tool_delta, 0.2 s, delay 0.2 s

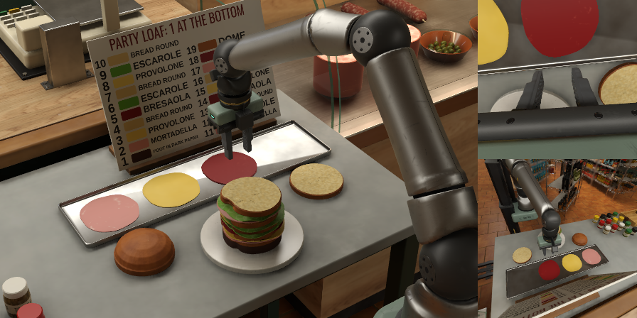R -10 972 1414, 4 100 2, 85 -4 53, 37. Camera 1070, -1 58 82, 100 1 0

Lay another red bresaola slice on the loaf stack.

R555540535504501500500
